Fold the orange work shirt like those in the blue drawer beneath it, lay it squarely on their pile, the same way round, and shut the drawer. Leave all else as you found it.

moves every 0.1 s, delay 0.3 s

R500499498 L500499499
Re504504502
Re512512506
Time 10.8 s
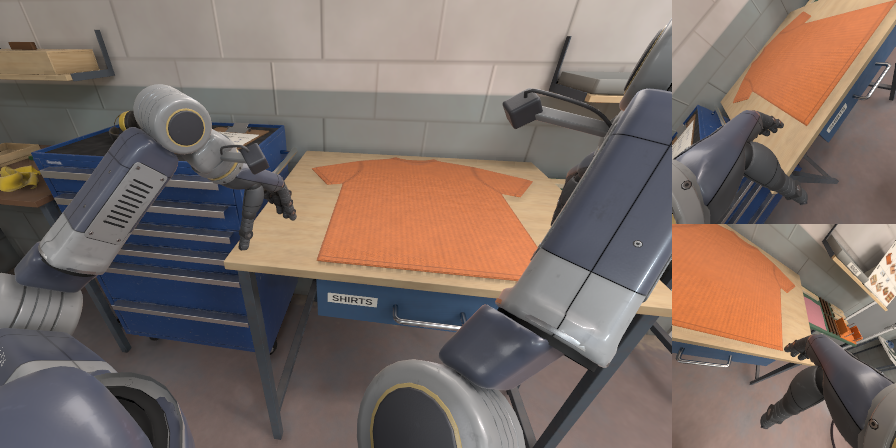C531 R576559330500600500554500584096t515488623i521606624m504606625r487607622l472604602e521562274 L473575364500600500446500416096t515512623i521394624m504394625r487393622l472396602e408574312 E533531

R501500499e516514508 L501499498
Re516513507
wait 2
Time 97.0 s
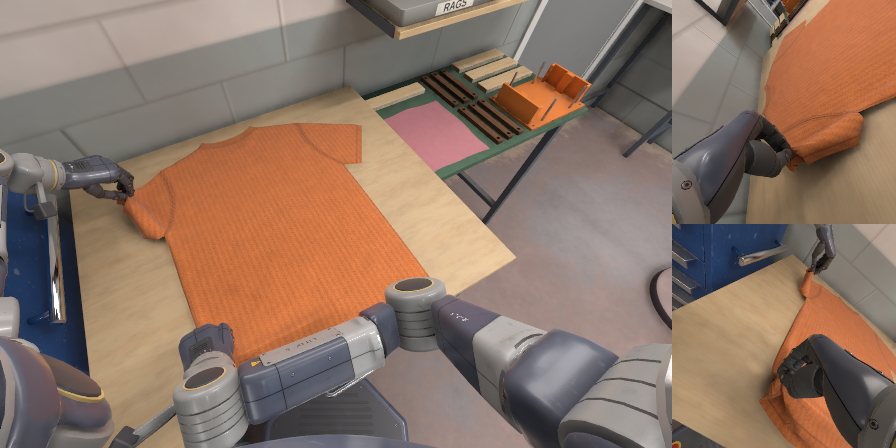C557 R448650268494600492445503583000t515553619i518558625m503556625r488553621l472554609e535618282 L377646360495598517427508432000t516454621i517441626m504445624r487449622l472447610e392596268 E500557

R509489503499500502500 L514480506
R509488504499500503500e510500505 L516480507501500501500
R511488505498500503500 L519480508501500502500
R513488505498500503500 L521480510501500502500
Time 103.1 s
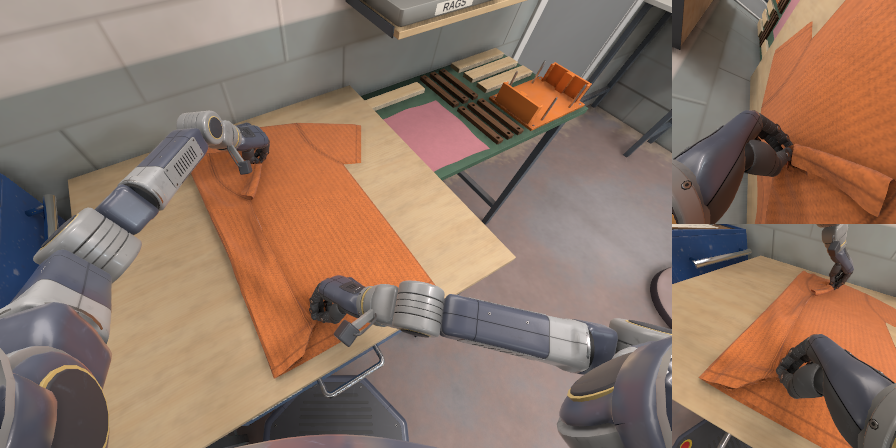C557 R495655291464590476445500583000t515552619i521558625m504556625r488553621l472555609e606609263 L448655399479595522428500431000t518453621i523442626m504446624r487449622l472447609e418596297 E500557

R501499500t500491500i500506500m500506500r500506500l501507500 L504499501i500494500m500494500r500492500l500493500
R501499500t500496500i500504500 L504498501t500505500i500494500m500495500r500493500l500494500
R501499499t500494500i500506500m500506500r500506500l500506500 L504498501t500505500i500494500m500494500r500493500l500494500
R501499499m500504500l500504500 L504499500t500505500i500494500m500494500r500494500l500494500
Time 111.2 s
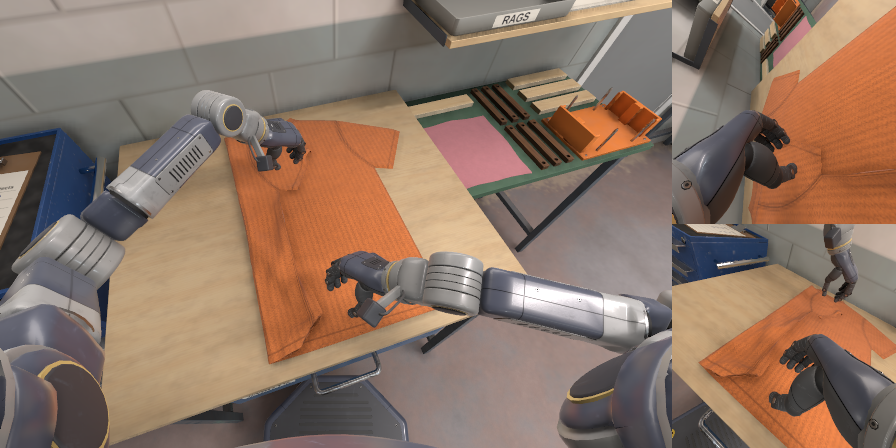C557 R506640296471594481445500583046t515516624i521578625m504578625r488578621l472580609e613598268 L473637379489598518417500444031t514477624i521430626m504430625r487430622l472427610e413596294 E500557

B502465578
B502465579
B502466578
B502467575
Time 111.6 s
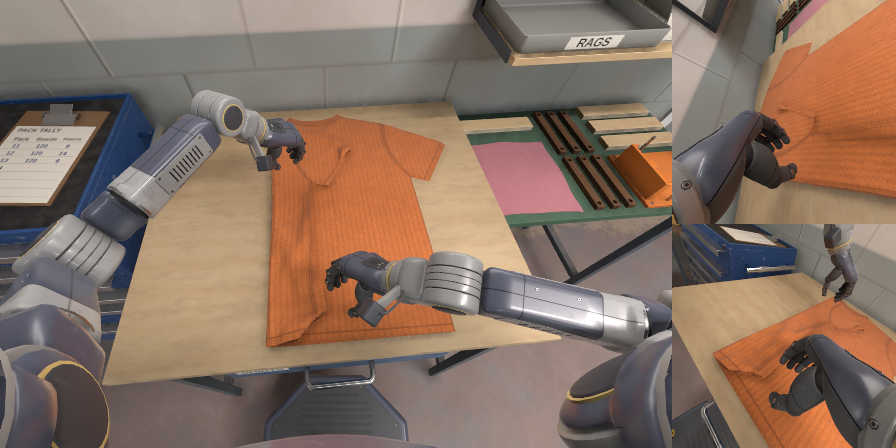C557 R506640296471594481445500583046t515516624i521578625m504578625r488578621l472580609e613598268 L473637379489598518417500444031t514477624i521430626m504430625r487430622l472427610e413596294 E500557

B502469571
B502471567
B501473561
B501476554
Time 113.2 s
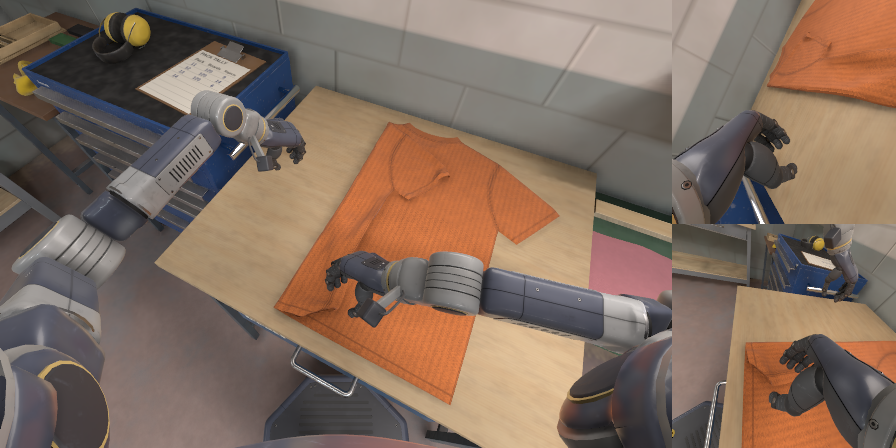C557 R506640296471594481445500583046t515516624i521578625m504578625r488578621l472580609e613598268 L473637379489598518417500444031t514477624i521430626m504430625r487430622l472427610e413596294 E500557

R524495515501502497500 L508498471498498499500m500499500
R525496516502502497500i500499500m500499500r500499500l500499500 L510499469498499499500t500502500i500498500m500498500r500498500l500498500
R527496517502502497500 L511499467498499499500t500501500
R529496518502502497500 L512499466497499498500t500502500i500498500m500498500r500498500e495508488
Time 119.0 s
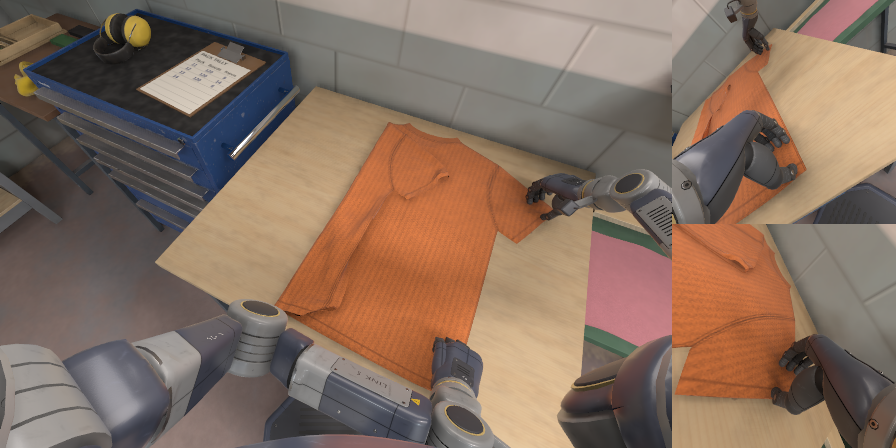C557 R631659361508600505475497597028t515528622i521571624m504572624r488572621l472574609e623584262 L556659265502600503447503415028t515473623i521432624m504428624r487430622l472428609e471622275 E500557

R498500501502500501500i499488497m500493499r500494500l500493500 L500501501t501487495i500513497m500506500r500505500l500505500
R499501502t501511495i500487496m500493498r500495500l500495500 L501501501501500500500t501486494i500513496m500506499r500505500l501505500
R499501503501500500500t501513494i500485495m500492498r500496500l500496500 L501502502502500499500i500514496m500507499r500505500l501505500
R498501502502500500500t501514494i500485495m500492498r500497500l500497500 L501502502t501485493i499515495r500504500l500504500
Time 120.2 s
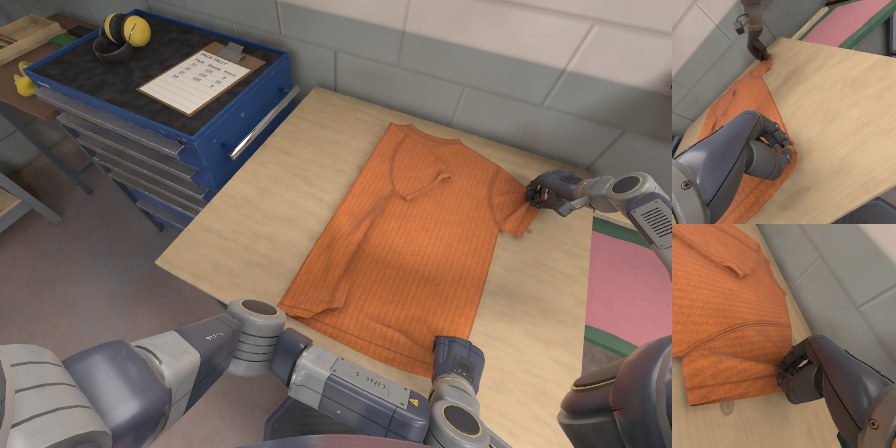C557 R630659365506599512474489596000t517547619i520562625m504561625r488557622l472559610e621588263 L558660268506599509446510416000t518454619i522440625m504441624r487444622l473442609e470622275 E500557

R499501500r500498500 Lt502479489i500520492
Rt502521488i500478491m501490495r500498500l500498500 Ll500501500
Lt502478489
Lr500501500
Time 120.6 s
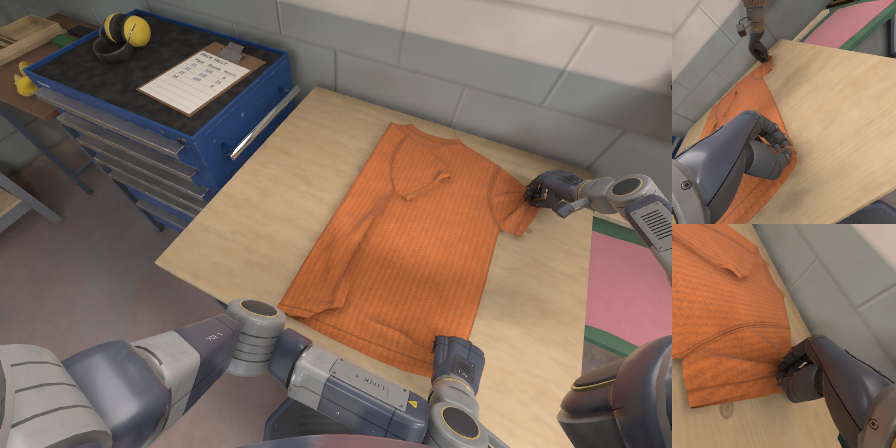C557 R630659365505599514474487596000t517547620i520561626m503559625r488555622l472557610e621589262 L558660269507599510446512416000t517454620i520440625m504442624r487446622l472443609e470623275 E500557

Li498521492m500509496l500501500
Rm502490495
Lt502477488m500510496r500501500
R499498499500500499500t502522488e503494501 L498501500i499522491l500501500
R498495499500500497500m500489495e504492498 L498499500500500500500m501510496r500501500
R498491500500500496500e504491498 L498497499499500499500t503476487i501523491m501510496r500501500l500501500
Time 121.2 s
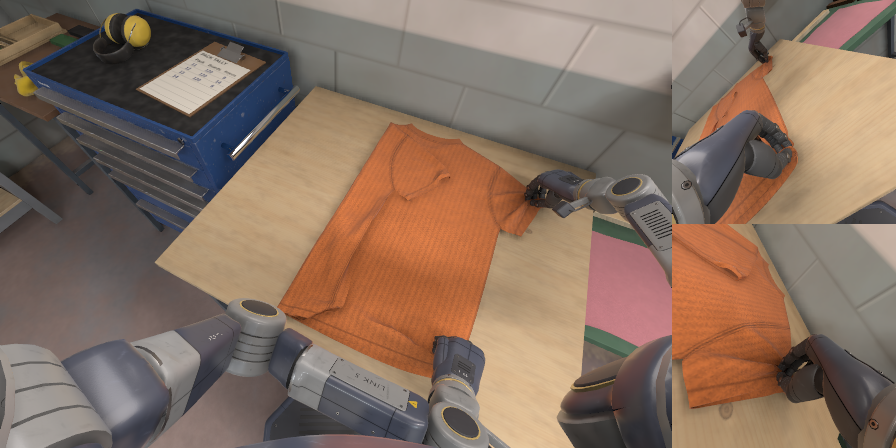C557 R630659366505599514474487596000t517547620i520561626m504559625r488553622l472555610e620589262 L558659269507599510446512416000t517454620i520440626m504442625r487447622l472445609e470623275 E500557

R497487499501500496500e505490497 L497494499
R496483499501500496500r500499500e506486497 L497491499499500499500r500501500l500501500
R495481499501499495500l500499500e507482499 L497490499499500498500m501510495
R495479501501499494500 L497489500498500498500t502475486i500523490
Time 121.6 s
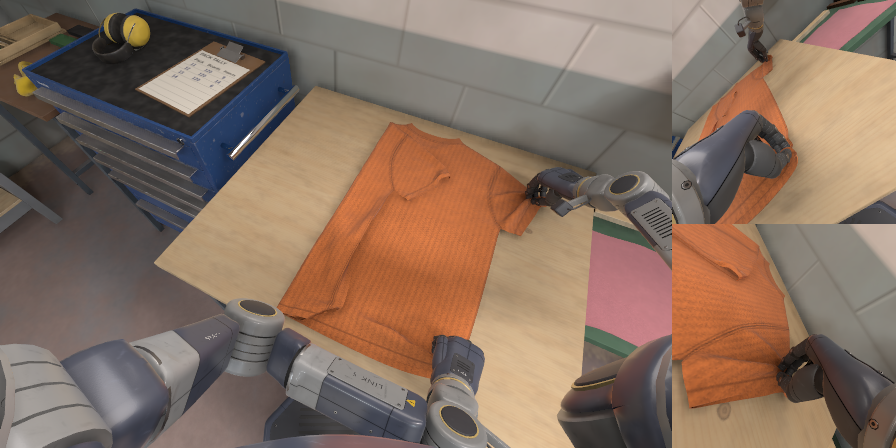C557 R629657365509599515473488596000t517547620i520562626m503558625r488553622l472555610e622586261 L557658268507599509447512416000t517454621i518440626m504443625r487448622l472446609e469623275 E500557

R493479502501499495500 L496488500498500498500
R491478503501499495500 L495487501498500498500
R489477503501499494500 L494488502498500498500
R487476504501498494500 L492487502498500498500
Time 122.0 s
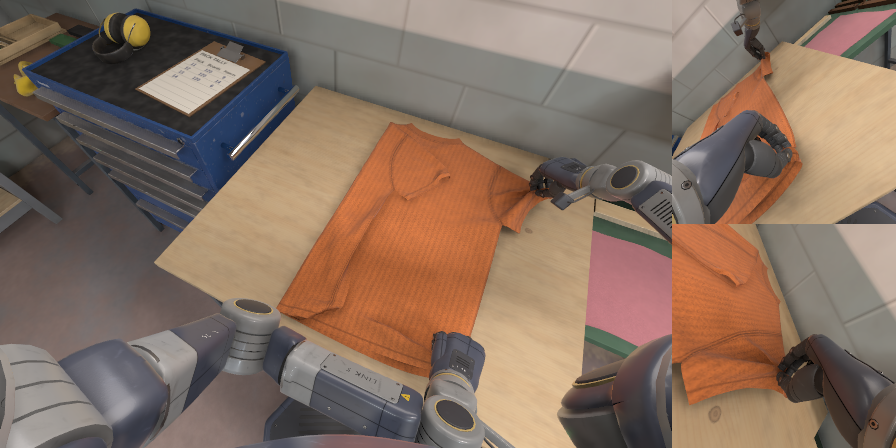C557 R628649366517597516471489595000t517547620i520562626m503558625r488552622l472554610e625578260 L557654269510599507447511416000t517454621i518440626m504443625r487449622l472447609e467623275 E500557

R485475505501498494500 L491487502498500498500
R482475507501498494500e499472511 L490487503498500497500
R479477508501497494500e497474513 L489487504497500497500e488501501
R477478510501497495500e496480514 L487487505497500497500e487502501
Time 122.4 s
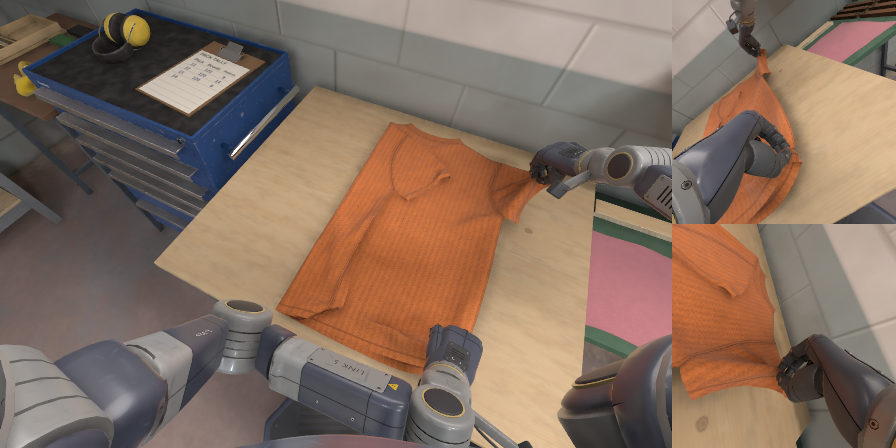C557 R623639368524595518468490594000t517547620i520562626m503558625r488552622l472554610e627567261 L554648270513599503447510416000t516454621i516440626m504443625r487449622l472447609e465624275 E500557

R476480510500497497500e495485513 L486488505497500498500
R475481511500497498500e494487514 L486490505497500498500
R474483512500497499500 L485492506498500497500
R472486512499496500500 L484493506498500497500
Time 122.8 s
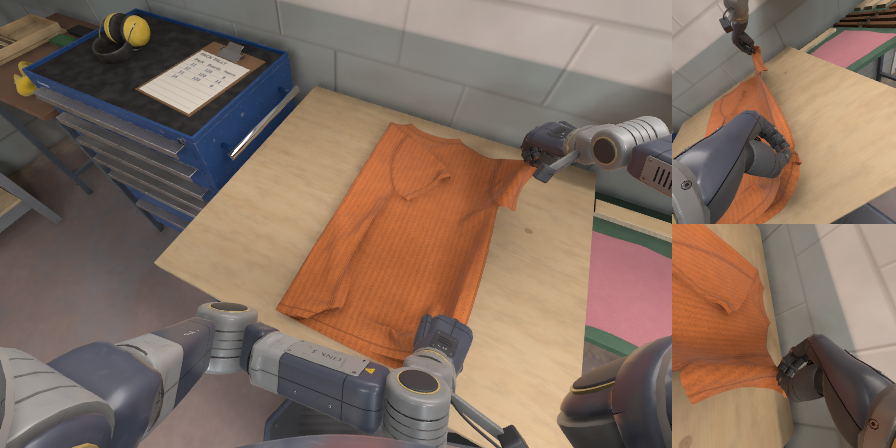C557 R615629373531593520463492593000t517547620i520562626m503558625r488552622l472554610e626556266 L550643272517598499448508415000t516454621i516440626m504443625r487448622l472447609e459625275 E500557

R471488512499496500500 L484494506497500497500
R471491513500497500500 L484495507497500498500
R470494514500497499500e489498520 L483496507498500498500
R470496514499496499500e487497522 L482498507498500497500e478504482
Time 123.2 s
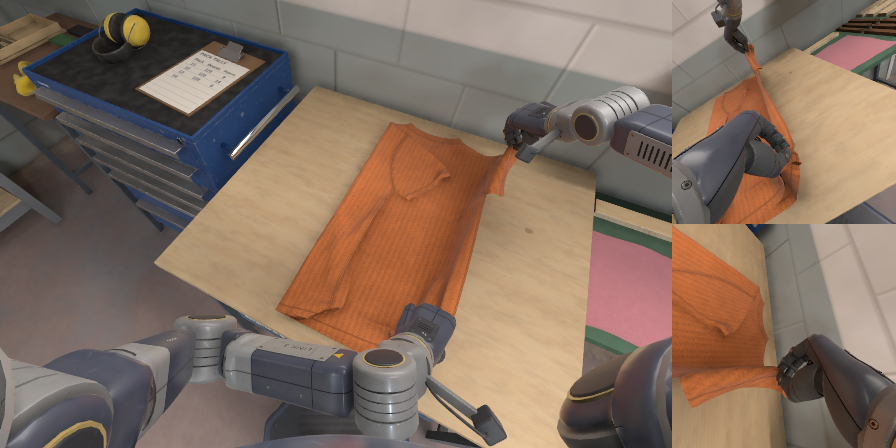C557 R603622378531593521458493591000t517547620i520562626m503558625r488552622l472554610e623552273 L543639275521598495448507415000t516454621i516440626m504443625r487448622l472447609e451627272 E500557

R470498514500496500500e487501521 L482499507497500497500
R470501513500496500500e487505520 L482501508497501497500
R470504513500495499500e485505521 L482502508497501497500e473495501
R470507513499495499500e484508521 L481504508497500498500
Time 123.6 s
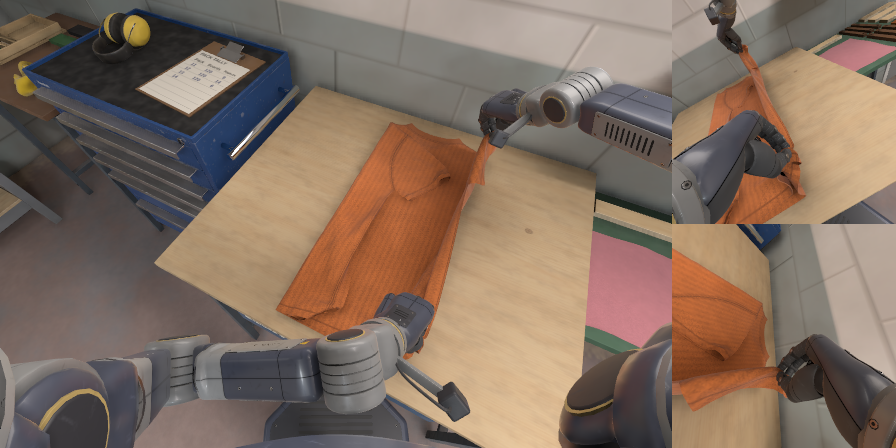C557 R591620385531593522453495588000t517547620i520562626m503558625r488552622l472554610e618551282 L536638278525596491448506415000t516454621i516440626m504443625r487448622l472447609e442629264 E500557

R471509513499496500500e483510521 L482505508498500498500
R472511513500496500500e483510519 L482506507498500497500
R473513512500495499500e482512519 L483507507497500497500
R476515510500495499500i500477491e483513517 L485508506497500498500
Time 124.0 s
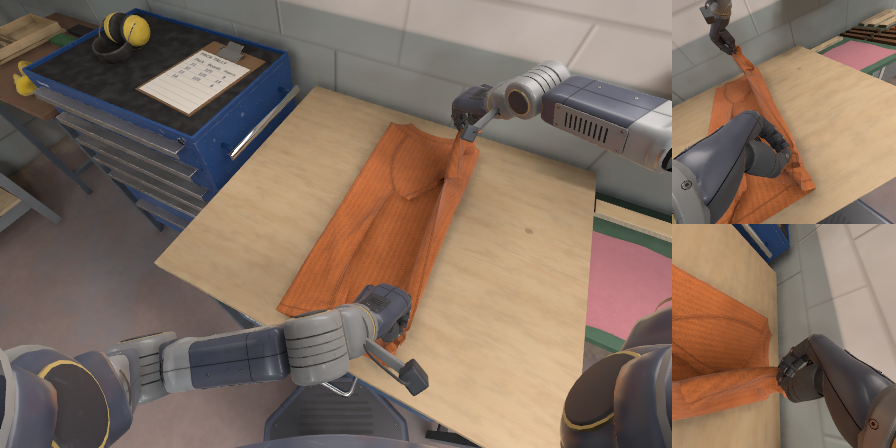C557 R578623391530593523447496585000t517547620i520562626m503558625r488552622l472554610e612553290 L529639282529595487447504415000t516454621i516440626m504443625r487448622l472447609e431627264 E500557

R478516509500496500500t502522488 L486509505497500498500
R480518508500496500500 L487510504497500498500
R482518508500495500500 L488510504498500497500
R484519506500495500500m501489495 L490510504498500497500
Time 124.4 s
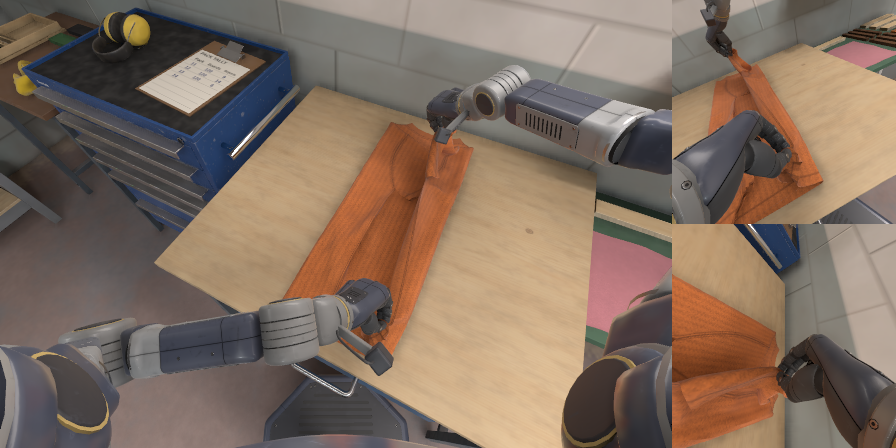C557 R567629397529593524442497581000t517547620i519561626m503558625r488552622l472554610e605557298 L523642284533593483447503415000t516454621i516440626m504443625r487448622l472447609e418621267 E500557

R486519505500496499500 L492511503498501498500
R489519504500496499500 L493510502498501498500
R491518503500496500500t503523488i502477491r500499500 L494510501498500498500
R493514502500497500500e489511504 L495508501
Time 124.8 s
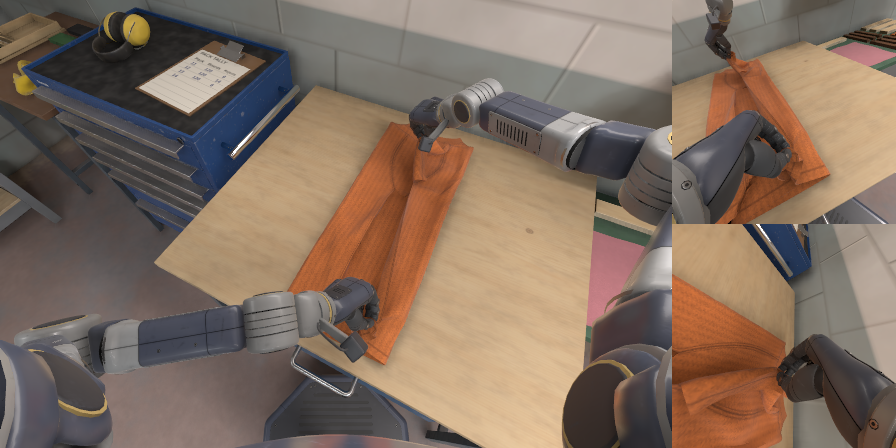C557 R559638401527593525436498577000t517547620i518561626m503558625r488552622l472554610e598565303 L518647287537591479447502415000t516454621i516440626m504443625r487448622l472447609e408615267 E500557

R495510501500498500500 L497506500499500499500
R498506499t500523487i497476490m501491496l500499500 L498503500
Rr500499500 L499501499
Rm501493497
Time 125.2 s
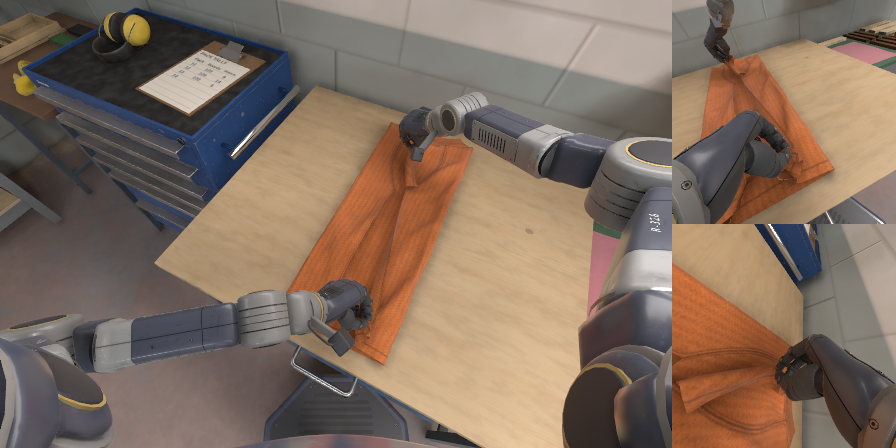C557 R556646402527593526432499573000t520548621i523562626m503554624r488552622l472554610e593571305 L516651287539589477447501415000t516454621i516440626m504443625r487448622l472447609e404612266 E500557

Rt499524487
Rl501499500
hold
Rt499524486i495475490m501492496r500499500
L500500498
hold
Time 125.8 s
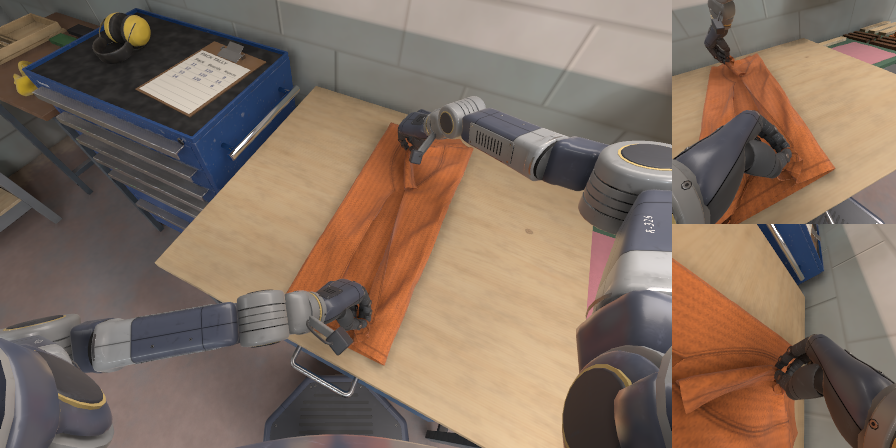C557 R555647403526593526432499573000t521548621i525562627m504553624r488551622l472553610e592573305 L516652288539589476447501415000t516454621i516440626m504443625r487448622l472447609e403611266 E500557

hold
Rl500499500
hold
hold
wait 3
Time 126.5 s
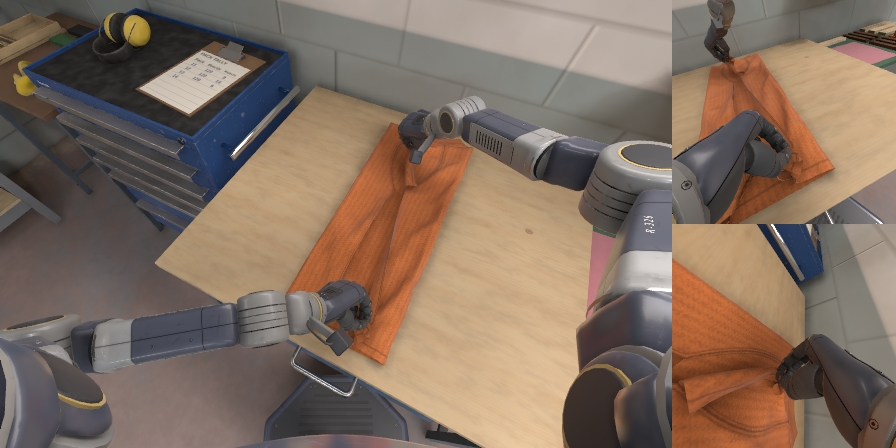C557 R555647403526593526432499573000t518549621i518562627m504553624r488550622l473551610e592573305 L516652287539589476447501415000t516454621i516440626m504443625r487448622l472447609e404612266 E500557

R502490497 L503495498501500501500
R505481496501501500500 L505491497502500502500
R508476495501502500500 L507489496502500502500
R510477493500503500500 L507488496502500503500
R511476493500503501500e511482495 L508488494502500503500
R512477493500503501500 L508489495502500503500
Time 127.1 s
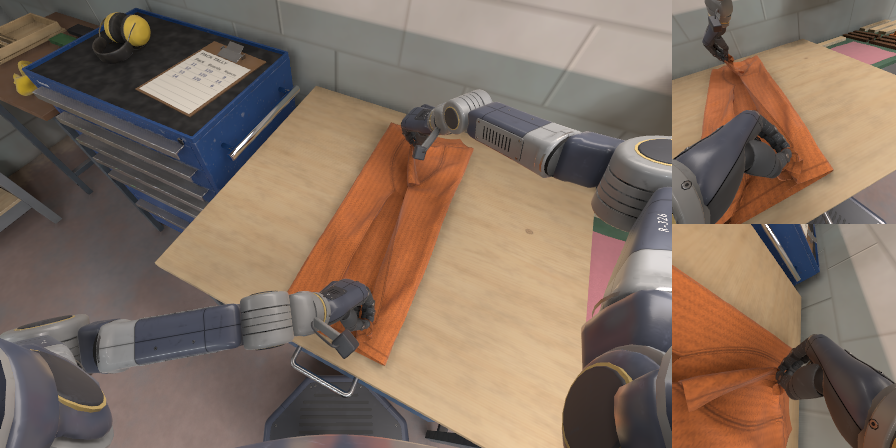C557 R557642402527593527433498574000t518549621i518562627m504553624r488550622l473551610e595570304 L517649287537590478447501415000t516454621i516440626m504443625r487448622l472447609e405613266 E500557

R514478492501503500500 L509490495502500503500
R515479491501503500500 L511491494502500503500
R518481490500504501500 L512491493503500503500
R520483489500504501500 L513491492504500503500
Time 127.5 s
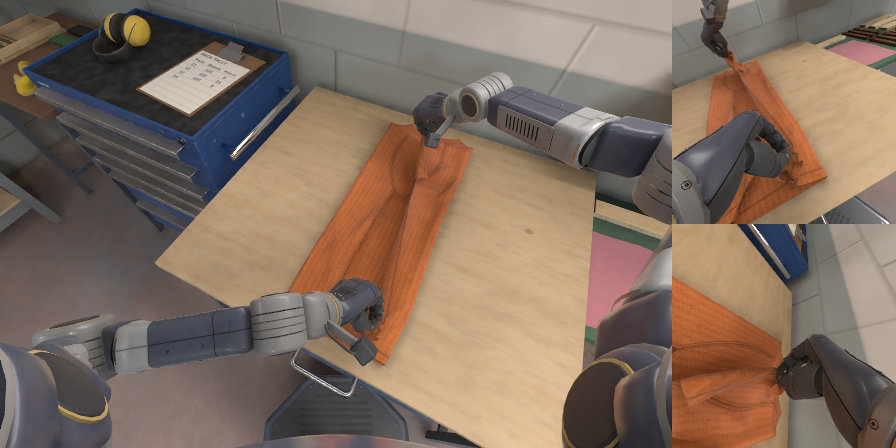C557 R562632399527593526436497577000t518549621i518562627m504553624r488550622l473551610e600562302 L521644285533592481447501415000t516454621i516440626m504443625r487448622l472447609e412617267 E500557

R523484487501505500500e514487486 L515492492504500503500
R526484486501506500500e515485484 L516493492503499503500e531514494
R528487484500506500500e515489482 L516494491503499503500e532515492
R529489483500506500500e515492481 L516495491504500503500e531513489
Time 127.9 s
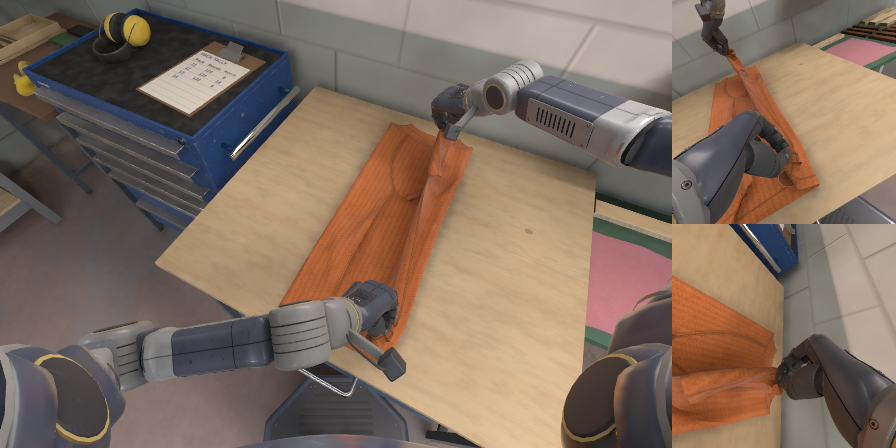C557 R571625395528593525441496580000t518549621i518562627m504553624r488550622l473551610e607557296 L526641283529595485447503415000t516454621i516440626m504443625r487448622l472447609e423623267 E500557

R530491484501505500500e514493481 L516496491504500503500e528508492
R529496484500505501500e513496481 L516498490503500503500
R529500484500506501500e512500482 L516500490503500502500
R529504484500505501500e512502481 L517501490504500502500
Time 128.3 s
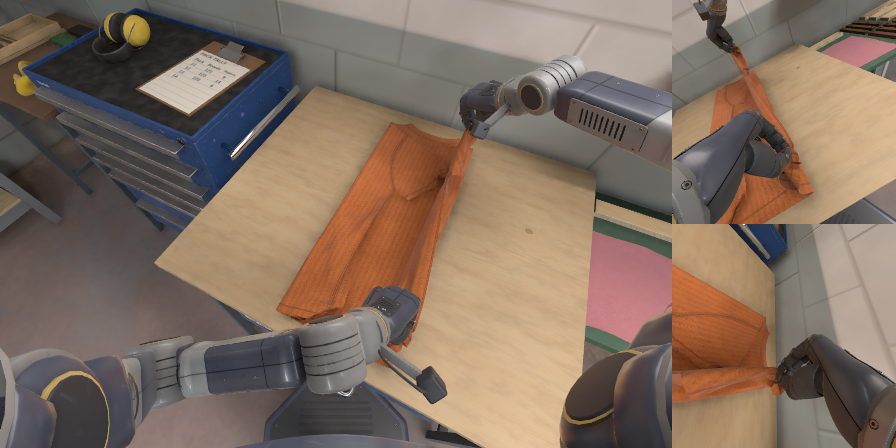C557 R584619388530593523448495585000t518549621i518562627m504553624r488550622l473551610e614551288 L533638280524597490447504415000t516454621i516440626m504443625r487448622l472447609e437629263 E500557

R530507484501505501500 L517503490504499502500
R530509484501505501500 L517504490503500503500
R528510484500505502500 L516505490503500503500
R526512485500505502500e507507485 L515505491503500502500
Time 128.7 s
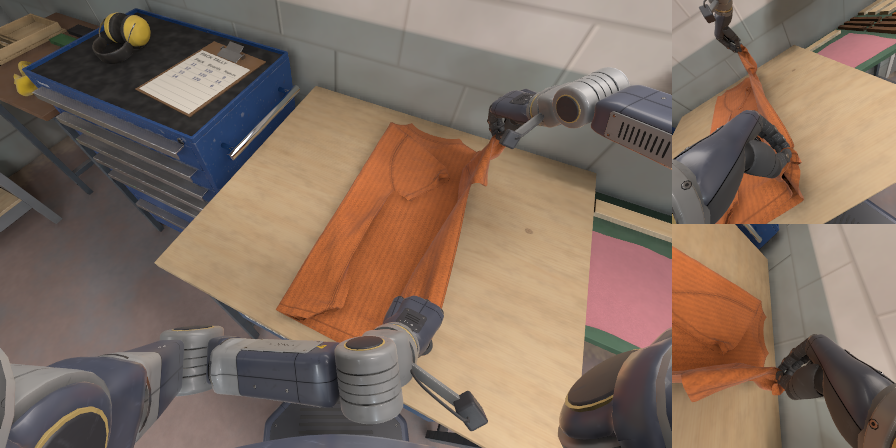C557 R597620381530593521455494589000t518549621i518562627m504553624r488550622l473551610e620551279 L541639276520598495447506415000t516454621i516440626m504443625r487448622l472447609e447629268 E500557

R524512487500504502500 L513506492503500502500
R521513488500503502500 L511506493503500502500
R519515489500503502500 L510508494503500502500
R518517489500502503500 L509509494502500502500
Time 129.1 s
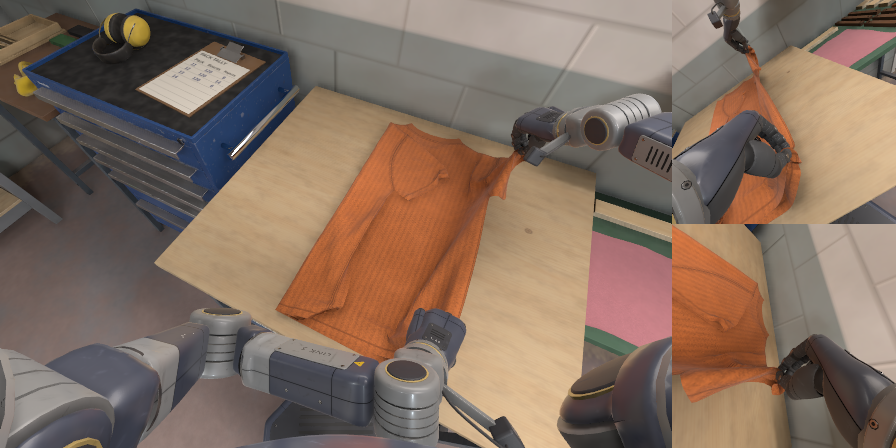C557 R610625375529594520462492592000t518549621i518562627m504553624r488550622l473551610e624554271 L548641273516599500447508415000t516454621i516440626m504443625r487448622l472447609e457626274 E500557

R516518490500502503500 L508510494502500502500
R514519491500502503500 L508511495502500502500
R513520493499501503500e499519496 L507511495502500501500
R511520494499501503500e498519497 L505511496502500501500
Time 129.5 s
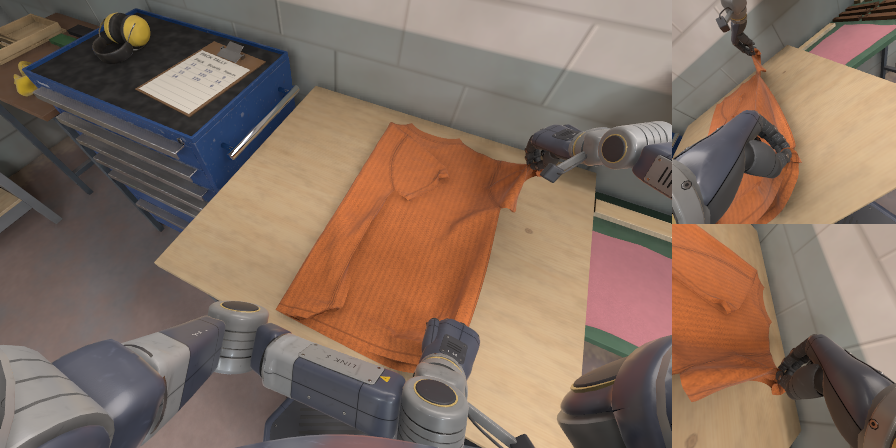C557 R619633370525595518466491594000t518549621i518562627m504553624r488550622l473551610e626560265 L553645270512599503447509416000t516454621i516440626m504443625r487448622l472447609e463624275 E500557

R509519494500501502500e498520497 L504511496
R508517494500501502500e498518497 L504510496501500501500
R504509496
hold
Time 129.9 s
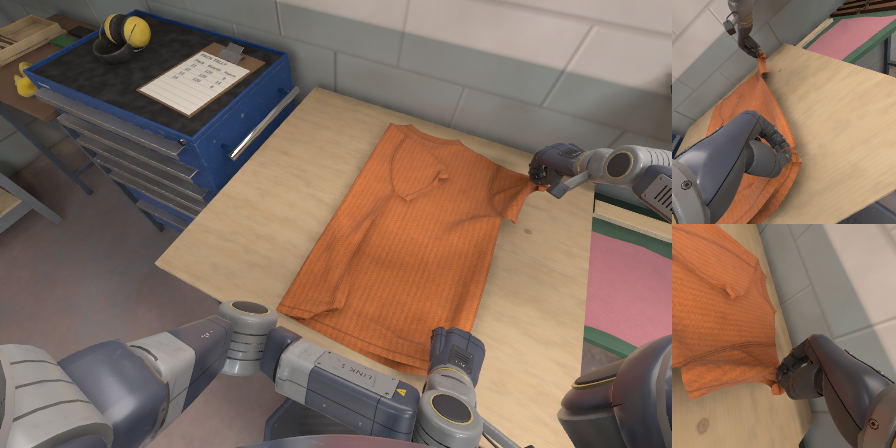C557 R624643368521596517468490594000t518549621i518562627m504553624r488550622l473551610e626569262 L556651269510599506447510416000t516454621i516440626m504443625r487448622l472447609e467623275 E500557

hold
hold
L499500499
hold
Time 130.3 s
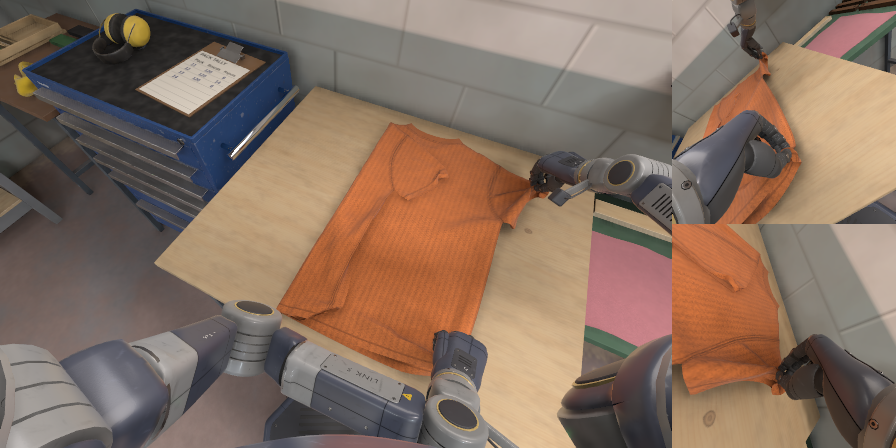C557 R626646367520597517469490595000t518549621i518562627m504553624r488550622l473551610e626573261 L557652268509599507447511416000t516454621i516440626m504443625r487448622l472447609e468623275 E500557

L499500499
hold
hold
L499500499
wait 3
R493493501501500498500 L496500501499500498500
R486487503501500496500 L493499502497500496500
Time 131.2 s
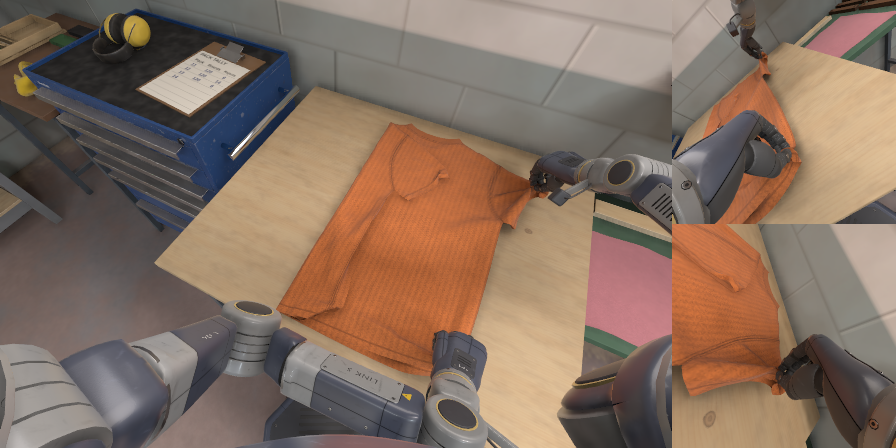C557 R626646367520597517469490595000t518549621i518562627m504553624r488550622l473551610e626573261 L557653268509599507447510416000t516454621i516440626m504443625r487449622l472447609e468623275 E500557

R484482504501500495500 L492495502497500496500
R484481505501499495500 L491492503498500497500
R484481506501498495500e498477512 L491491503498500498500
R483481507501498495500e497478512 L490491503497500498500e488503499
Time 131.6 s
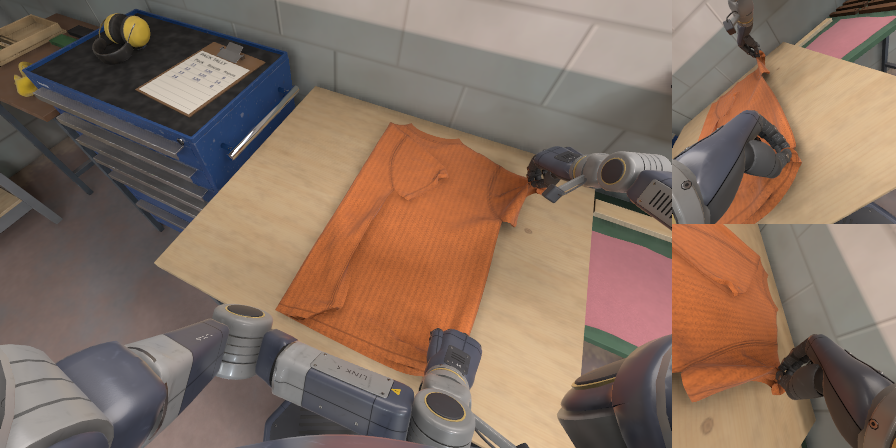C557 R623643368523596518469490594000t518549621i518562627m504553624r488550622l473551610e626569262 L555653269512599504447510416000t516454621i516440626m504443625r487449622l472447609e464624274 E500557

R480481508501498495500 L488491504497500497500
R477482509500498496500 L486492506498500497500
R475482510500498498500 L486493506498500498500
R475485510499497499500 L485494506497500498500
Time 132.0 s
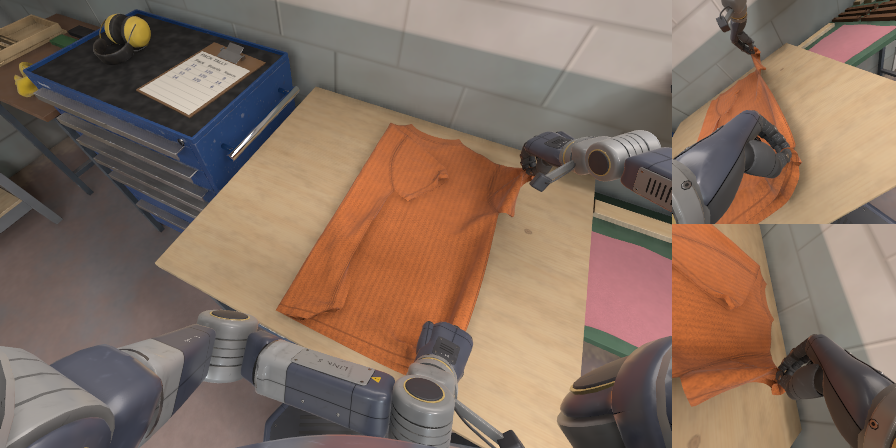C557 R616635371530593520465491593000t518549621i518562627m504553624r488550622l473551610e626559266 L551649271516599500448509415000t516454621i516440626m504443625r487449622l472447609e459626272 E500557

R474487511499497500500 L484494506497500497500
R474489512500497500500e491493518 L484495507498500497500e479505484
R473492512500497500500 L483496507498500498500
R472494512499497500500 L483497507497501498500
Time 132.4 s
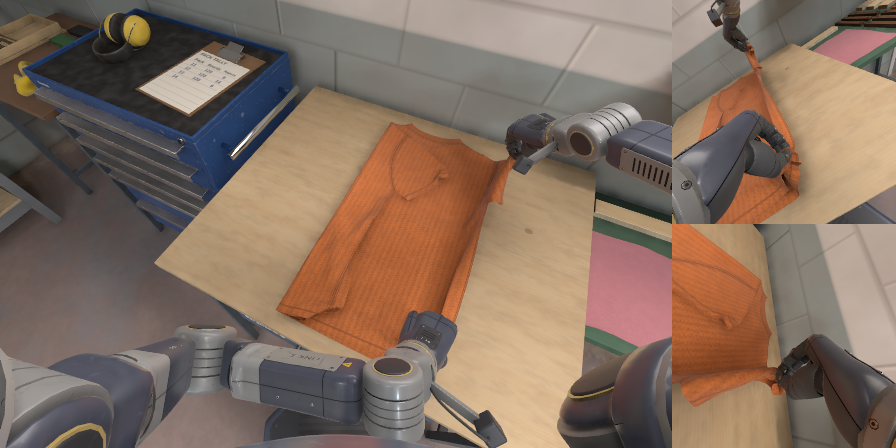C557 R606628376532592520462493592000t518549621i518562627m504553624r488550622l473551610e624554272 L546646274520598496448507415000t516454621i516440626m504443625r487449622l472447609e451628268 E500557

R472496512499497499500 L485498506497501497500
R472498512500497499500 L487499505498500497500e483500494
R473501512500496500500 L489500505498500497500e484497503
R473503512499496500500 L489501504497500497500
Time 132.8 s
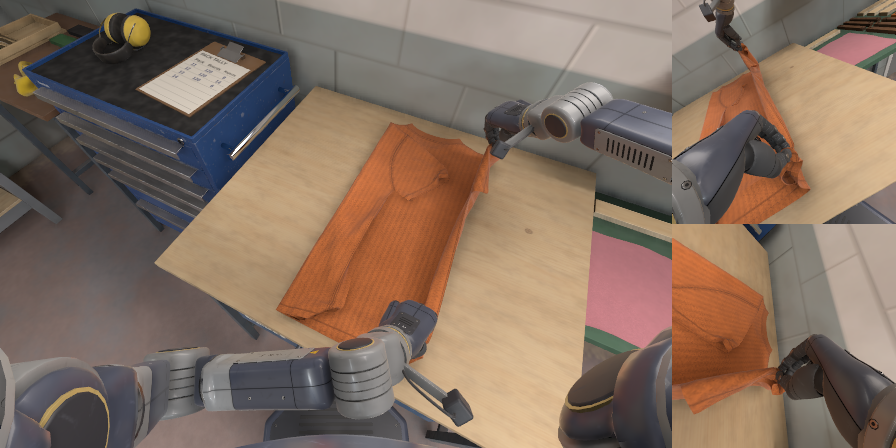C557 R594625382531593521457494590000t518549621i518562627m504553624r488550622l473551610e620553280 L539644277524597492447506415000t516454621i516440626m504443625r487449622l472447609e442630260 E500557

R474505512499497499500 L490502503497500498500
R474508511500496499500e486505517 L490503503497500498500
R476510510500496500500e486506516 L491504503497500497500
R477511509500496500500 L491505503497500497500
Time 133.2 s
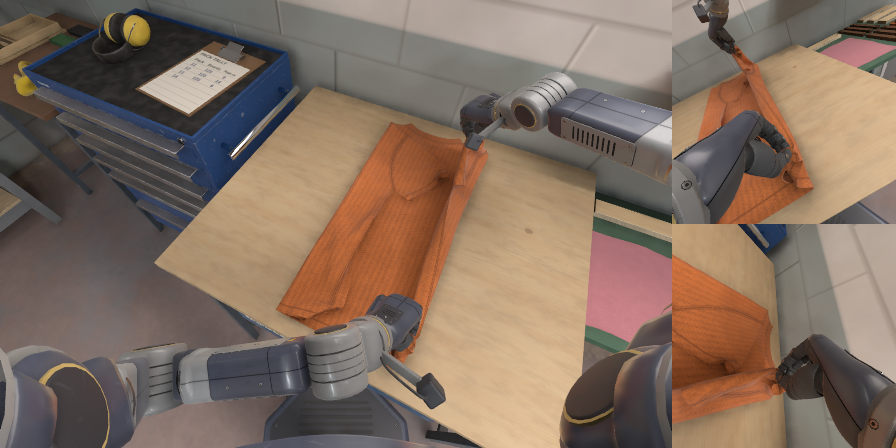C557 R582626388531593521452496588000t518549621i518562627m504553624r488550622l473551610e614554288 L535644279529595488448505415000t516454621i516440626m504443625r487449622l472447609e434629261 E500557

R478513508500496500500 L492505502497500498500
R481514508500496499500 L493505502498501498500
R484514507500497499500 L494506501498501497500
R485514505500497500500 L494506501498500497500
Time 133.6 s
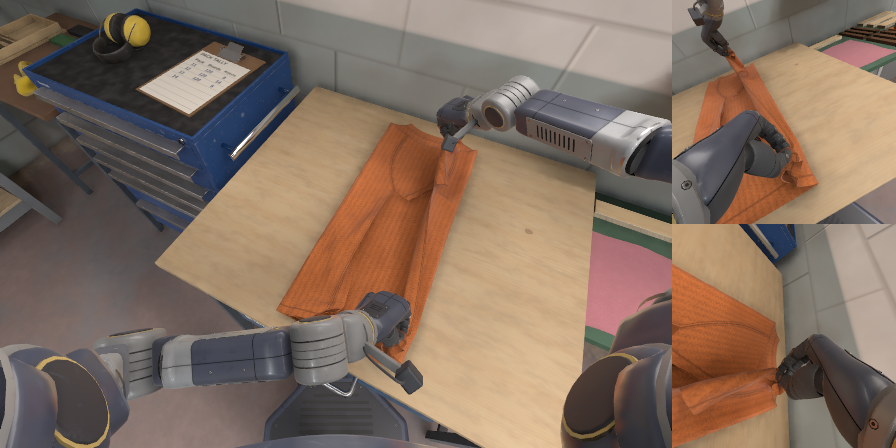C557 R572631393530593522447496585000t518549621i518562627m504552624r488550622l473551610e608557295 L531646281532593484448503415000t516454621i516440626m504443625r487449622l472447609e427625265 E500557

R487514504500497500500 L494506501498500498500
R490511503500497500500 L495505501498500499500
R495506501
hold
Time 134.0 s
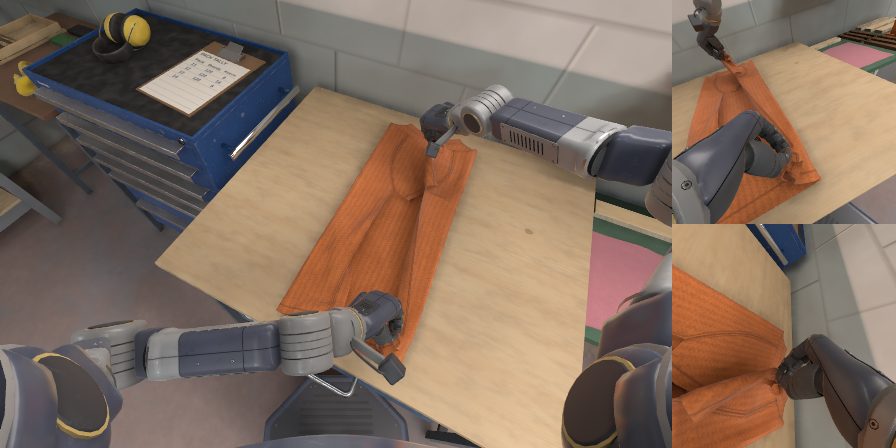C557 R565638396529593523443497582000t518549621i518562627m504552624r488550622l473551610e603563299 L529649281536591480447502415000t516454621i516440626m504443625r487448622l472447609e420622267 E500557

R499499499500500500500
hold
hold
R500499498 L499500499
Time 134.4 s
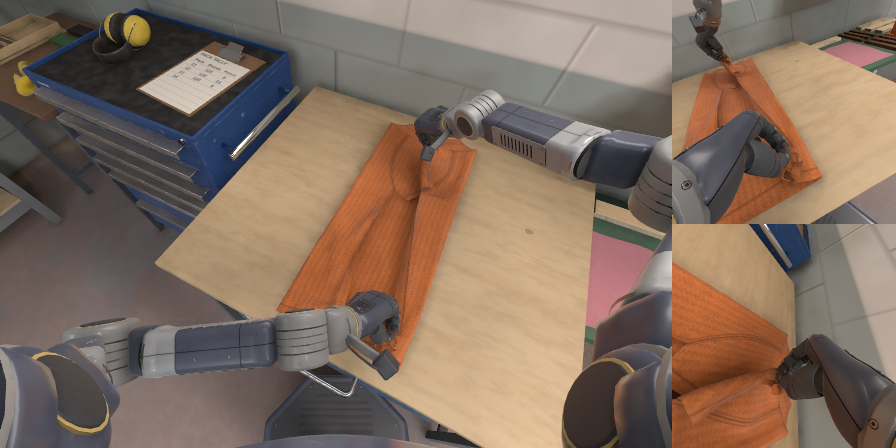C557 R563641397529593524441497581000t518549621i518562627m504552624r488550622l473551610e601565301 L528650282536591479447501415000t516454621i516440626m504443625r487448622l472447609e418621268 E500557

hold
hold
R499499499
hold
hold
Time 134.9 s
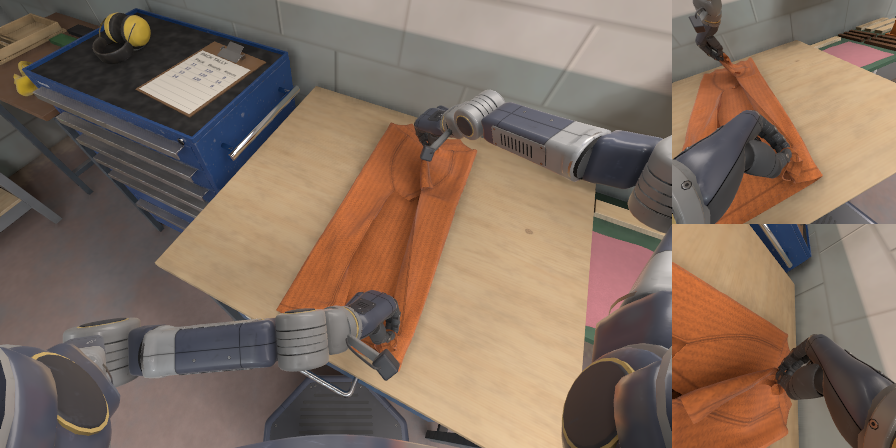C557 R564641397529593524441498581000t518549621i518562627m504552624r488550622l473551610e601566301 L528650282536591479447501415000t516454621i516440626m504443625r487448622l472447609e418621268 E500557

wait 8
R497503500499499500500 L499501499
R495507501498497501500 L498503499
R493510502497496502500e492510504 L498504500499501500500
R494511503497496502500 L498504500
R494513502498497502500 L497504499
